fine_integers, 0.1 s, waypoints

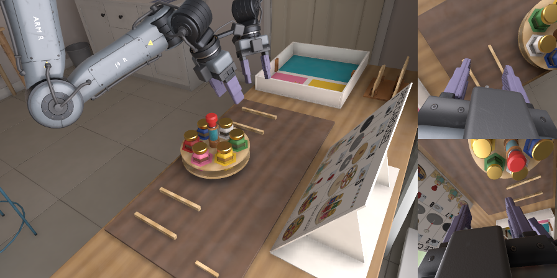R 260 -17 1020, 20 28 -94, -94 32 -10, 60. L 224 207 952, 33 -26 -91, -62 -79 0, 56. Base. Camera 631 -571 1402, -50 61 -62, 82 57 -10
26015,-1737,102002,-16525,22693,1573,6026,22440,20703,95217,27725,-9595,6161,5601,0,0,0

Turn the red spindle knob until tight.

done
